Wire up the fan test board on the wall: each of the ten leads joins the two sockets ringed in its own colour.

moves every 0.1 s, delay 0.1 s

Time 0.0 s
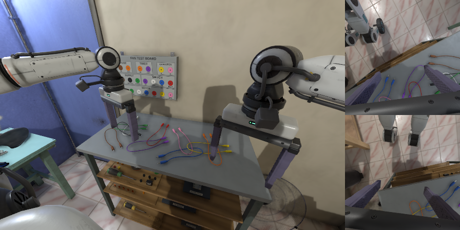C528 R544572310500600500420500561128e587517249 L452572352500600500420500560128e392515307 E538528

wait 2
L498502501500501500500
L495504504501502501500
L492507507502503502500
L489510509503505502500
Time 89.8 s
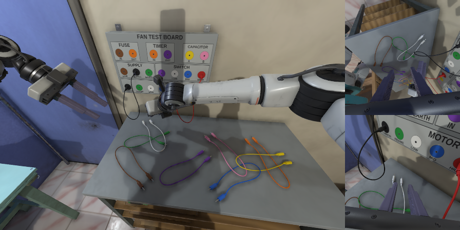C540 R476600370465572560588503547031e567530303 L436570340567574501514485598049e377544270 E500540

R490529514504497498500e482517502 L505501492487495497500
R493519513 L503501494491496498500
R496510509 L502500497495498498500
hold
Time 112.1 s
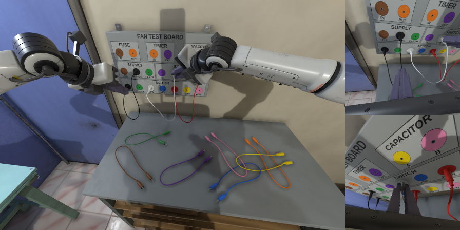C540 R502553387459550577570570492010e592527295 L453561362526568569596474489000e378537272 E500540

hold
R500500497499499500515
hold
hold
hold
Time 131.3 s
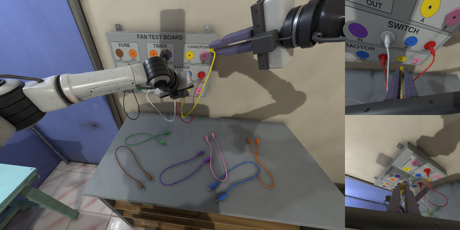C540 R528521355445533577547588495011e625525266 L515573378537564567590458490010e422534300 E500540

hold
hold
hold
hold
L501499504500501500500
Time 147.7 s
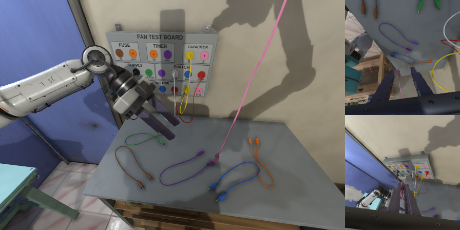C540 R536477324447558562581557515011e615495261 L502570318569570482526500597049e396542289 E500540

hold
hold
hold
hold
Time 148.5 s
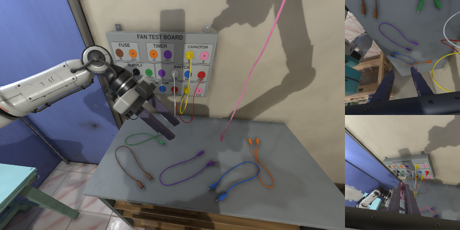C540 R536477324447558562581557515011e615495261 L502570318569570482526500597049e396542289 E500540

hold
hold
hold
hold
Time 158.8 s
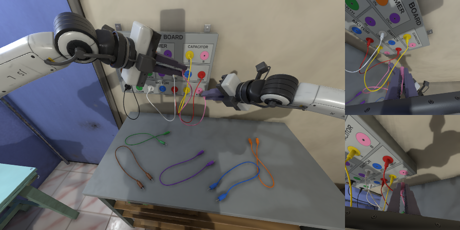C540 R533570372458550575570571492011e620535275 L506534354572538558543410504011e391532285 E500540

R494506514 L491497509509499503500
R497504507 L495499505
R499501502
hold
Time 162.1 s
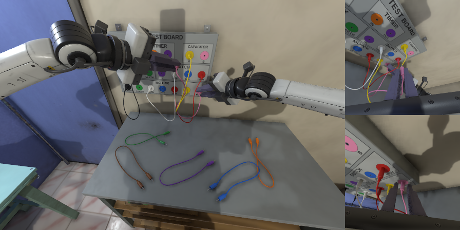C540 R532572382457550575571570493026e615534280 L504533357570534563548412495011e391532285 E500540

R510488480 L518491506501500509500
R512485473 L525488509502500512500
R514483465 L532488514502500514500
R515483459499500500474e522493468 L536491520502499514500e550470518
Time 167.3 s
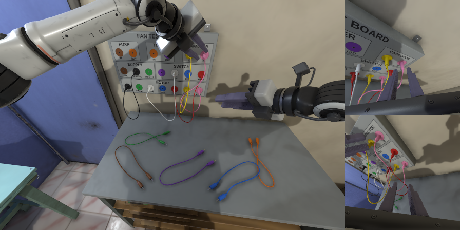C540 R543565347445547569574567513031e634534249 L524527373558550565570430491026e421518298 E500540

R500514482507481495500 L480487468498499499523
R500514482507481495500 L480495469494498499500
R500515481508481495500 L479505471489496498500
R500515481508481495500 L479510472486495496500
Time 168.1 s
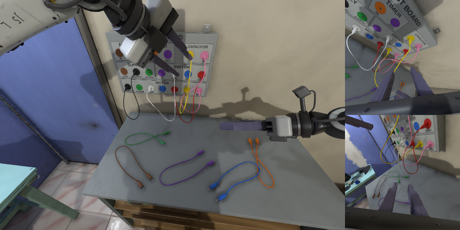C540 R544580329419546536556545570031e636538240 L505534348555566551559426532049e402518290 E500540

R502522471511472493500 L478531474474490492500
R502523471511473493500 L477529473474490493500
R504523471510473493500 L478529473474490493500
R505523472510473493500 L478529473474490493500
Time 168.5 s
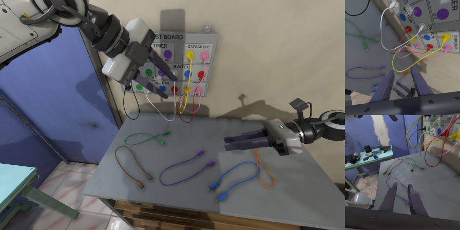C540 R545588317414550512530529591031e636540243 L496546338557575534545437563049e395523287 E500540

R505523472511473492500 L478528474473490493500e480515486
R505523472511473492500 L479527473474490492500e479515483
R506523472510473493500e496508511 L479527473474490492500
R507523473509474493500 L479526474474490493500
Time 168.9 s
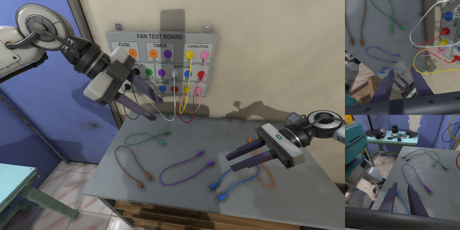C540 R548600303422560484487510599031e634543249 L486560324563577511524468592049e383533278 E500540

R507521477509477493500 L481523477477491494500
R505517481508481494500 L484520480481493495500
R504513486505486496500 L488515485485495496500
R503509490503490497500 L492510490490496497500
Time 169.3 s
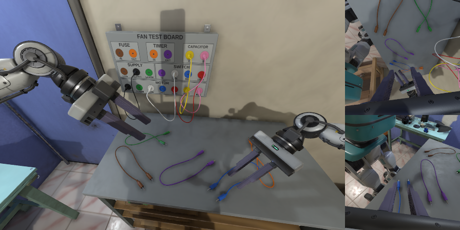C540 R550608295434569470459501591031e633545253 L479569315570572496511495599049e377539270 E500540

R502505495502494498500 L496505495495498499500
L499502498498499500500
L500500500
hold
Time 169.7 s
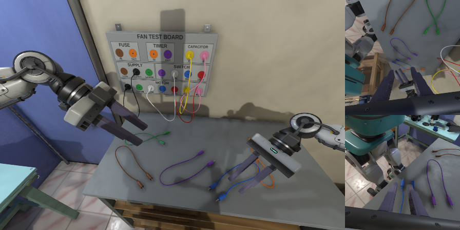C540 R551609293437571468454500589031e632545253 L477570314571571494508500600049e375539269 E500540

R500500500
R497505498
R492512496
R487519494
R484524493
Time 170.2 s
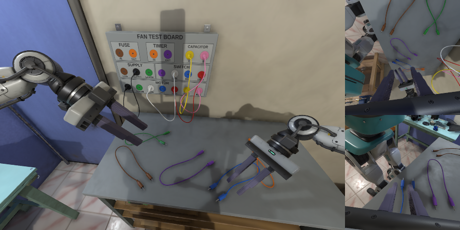C540 R548612292437571468454500589031e631547255 L477570314570571494508500600049e375539269 E500540

R485523493
R488517494
R494510496
hold
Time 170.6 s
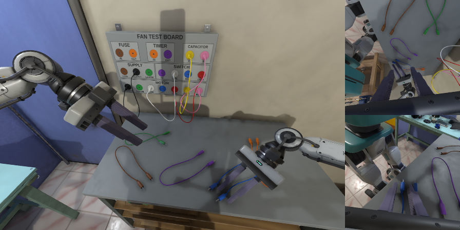C540 R543621289437571467454500589031e630550256 L477570314570571494508500600049e375539269 E500540

R499501499
R499501500500500500469
hold
hold
hold
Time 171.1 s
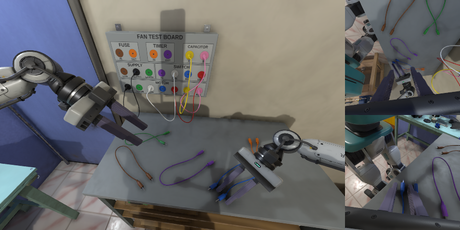C540 R542621289437571468454500589031e630550256 L477570314570571494508500600049e375539269 E500540

R500501499
hold
hold
hold
R500493499
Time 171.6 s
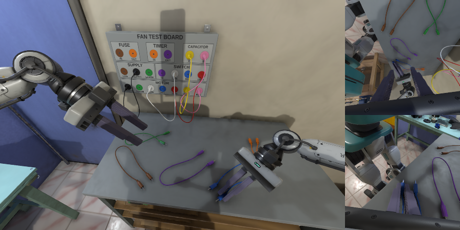C540 R542621290437571468454500589011e630550256 L477570314570571494508500600049e376539269 E500540

R500484499
R499471501
R497460502500501501500e503486497
R491451505499502502500e502485500
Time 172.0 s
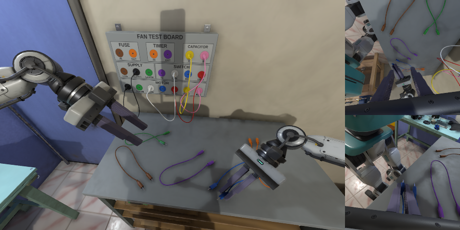C540 R542612289437571468455500589011e631546255 L477570314570571494508500600049e375539269 E500540

R484445508498503504500e500487504
R478443510498504506500
R475443512498505507500
R473443513497505507500
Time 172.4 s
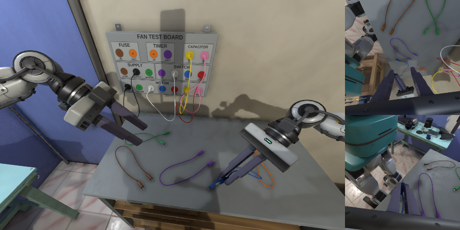C540 R534588293431566470460499592011e631541258 L477570314570571494508500600049e375539269 E500540

R472444514497506507500
R472444514498506507500
R472444514498506508500e491487516 Le500501500
R472444514498506508500e490484516
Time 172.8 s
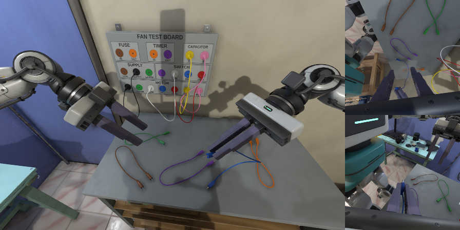C540 R522563299423558474468499595011e627536266 L477570314570571494508500600049e375540269 E500540

R473444514498506507500
R473445514498506507500
R474446513498506507500
R478451511498505506500
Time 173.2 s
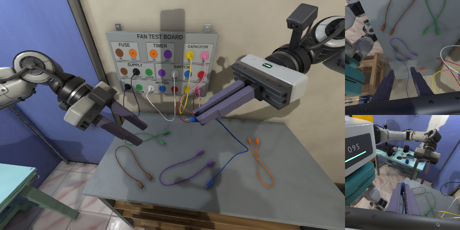C540 R510538305415549479476500597011e620529274 L477570314570571494508500600049e376540269 E500540

R483458508499504505500
R489467506
R493475504500502502500e494488504
R496479503e496490502
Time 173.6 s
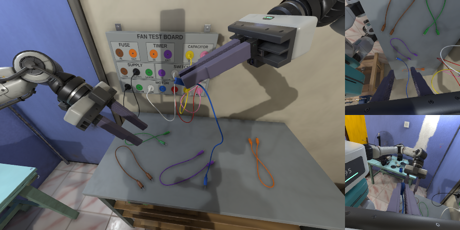C540 R503521308412544483481500598011e616524278 L477570314570571494508500600049e376540269 E500540

R498481501e496492502
R499481501499500501500e495490502
R499481500e495490502
R499482500
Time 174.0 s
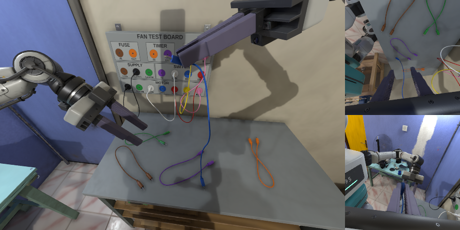C540 R502512309411542483482501598011e614519279 L477570314570571494508500600049e376540269 E500540

R499480501
R500474500
R500467500
R500457500
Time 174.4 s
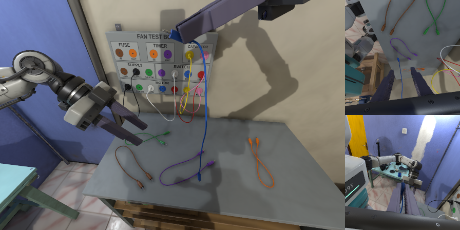C540 R502502309411542483482501598011e610514281 L477570314570571494508500600049e376540269 E500540

R500450500
R499451500
R499458500
R500468500 L499500500
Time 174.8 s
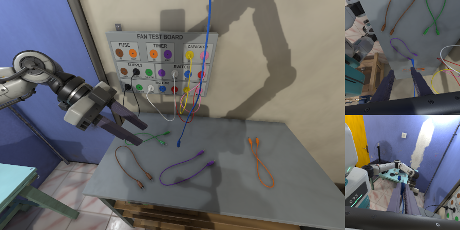C540 R502481309411543483481501598011e600503283 L477570314570571494508500600049e376540269 E500540

R500479500e491485497
R500490500e497491496
R500497500e500498499
Re500501500
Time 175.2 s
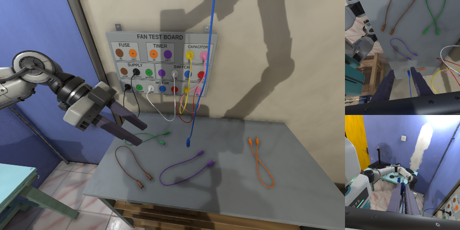C540 R502473309411543483482500598011e598498282 L477570314570571494508500600049e375540269 E500540

hold
hold
hold
hold
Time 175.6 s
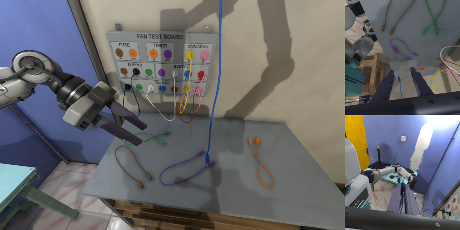C540 R502473309411542483482501598011e598498282 L477570314570571494508500600049e375540269 E500540

hold
hold
hold
hold
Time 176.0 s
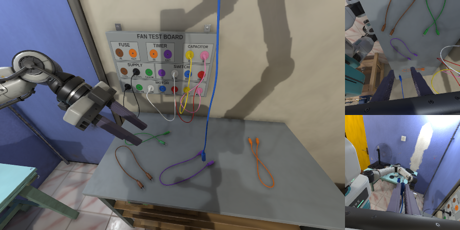C540 R502473309411542483482500598011e598498282 L477570314570571494508500600049e375540269 E500540

hold
hold
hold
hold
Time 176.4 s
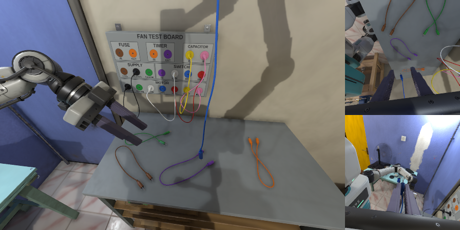C540 R502473309411542483482500598011e598498282 L477570314570571494508500600049e375540269 E500540

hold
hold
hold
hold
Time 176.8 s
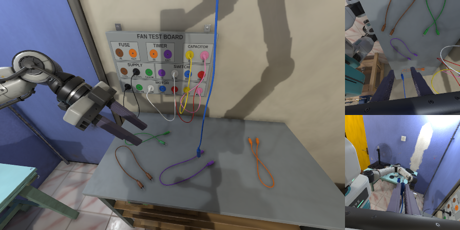C540 R502473309411542483482501598011e598498282 L477570314570571494508500600049e375540269 E500540

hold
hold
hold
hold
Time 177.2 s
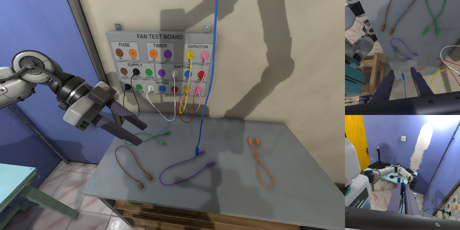C540 R502473309411542483482501598011e598498282 L477570314570571494508500600049e375540269 E500540

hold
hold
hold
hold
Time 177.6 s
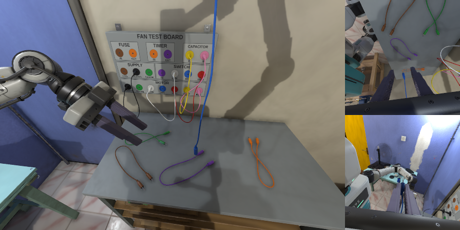C540 R502473309411542483482500598011e598498282 L477570314570571494508500600049e375540269 E500540

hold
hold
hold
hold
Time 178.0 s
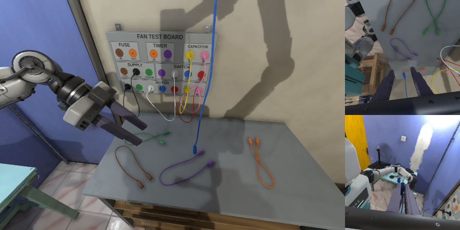C540 R502473309411542483482500598011e598498282 L477570314570571494508500600049e375540269 E500540

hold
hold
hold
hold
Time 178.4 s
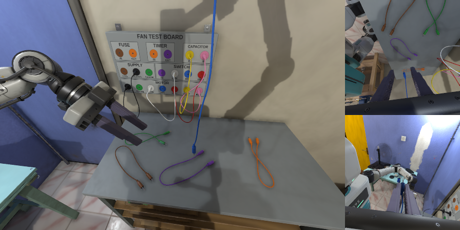C540 R502473309411542483482500598011e598498282 L477570314570571494508500600049e375540269 E500540

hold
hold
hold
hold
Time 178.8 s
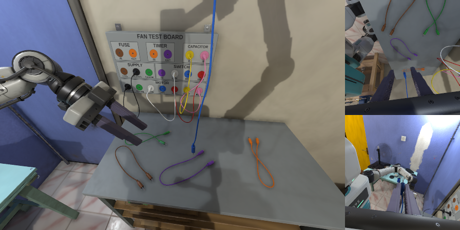C540 R502473309411542483482500598011e598498282 L477570314570571494508500600049e375540269 E500540

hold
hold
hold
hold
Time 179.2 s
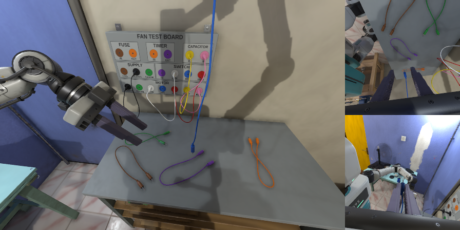C540 R502473309411542483482500598011e598498282 L477570314570571494508500600049e375540269 E500540

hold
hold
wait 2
L508503500499500499500
L519505499498500498500
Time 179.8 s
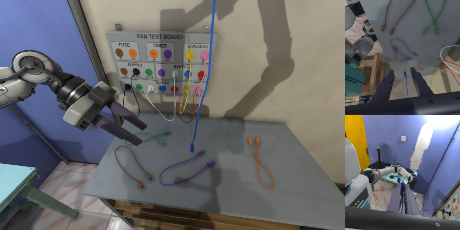C540 R502473309411542483482500598011e598498282 L479570314571570494508500600049e376540269 E500540

L531508498497500497500
L541511498496500496500
L546512498495500495500e522506524
L544511498495499495500e521506521
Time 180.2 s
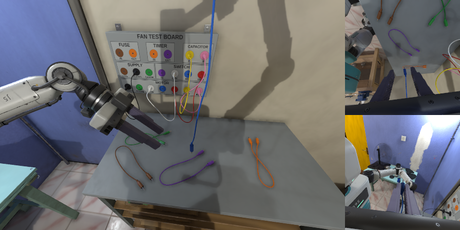C540 R502473309411542483482500598011e598498282 L495575313575566489509506599049e384543278 E500540

L534509498497499496500
L523506499498500498500
L511502500499500499500
L503501500
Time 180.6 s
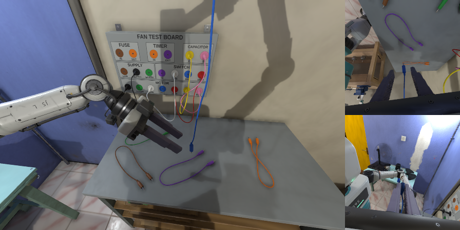C540 R502473309411542483482501598011e598499282 L506578313577562487509510599049e390545284 E500540

hold
hold
L504501500
L510504500500500501500
